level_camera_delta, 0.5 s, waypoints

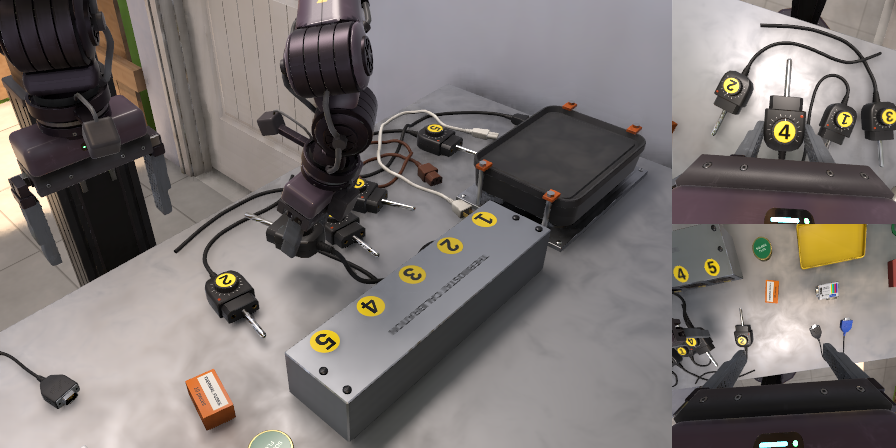R -246 415 532, 0 100 0, -77 0 -64, 110. L -63 567 695, -29 94 19, 55 0 83, 54. Camera 645, -2 62 78, 100 4 0

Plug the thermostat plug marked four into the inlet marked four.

R500500500 L483389520500526499490
